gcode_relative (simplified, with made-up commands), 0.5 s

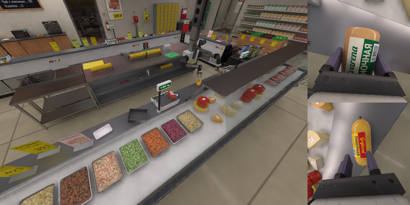R 526 -238 157, 46 -14 -87, -76 -56 -31, 39. L 590 257 191, 44 4 -90, 9 -100 0, 80. Base. Camera 1598 -1945 1257, -60 37 -71, 53 85 0

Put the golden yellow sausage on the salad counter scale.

T1 G91 G1 X0.0 Y4.6 Z-24.6 A0.0 B-0.1 C-3.6 S93.6
T2 G91 G1 X0.0 Y0.0 Z0.0 A0.0 B0.0 C0.0 S69.8
